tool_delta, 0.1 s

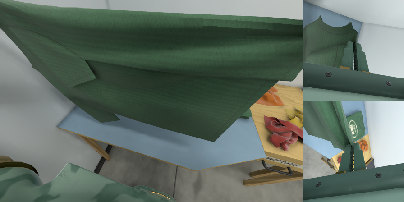R 219 34 151, 20 72 66, 20 -70 69, 4. L -391 32 330, -6 69 72, 21 -70 69, 5. Base. Head 17 49. Camera 1389, 0 75 66, 100 0 0

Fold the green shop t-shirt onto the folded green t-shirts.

R499496506500500500496 L500497506500500500495 B500500500
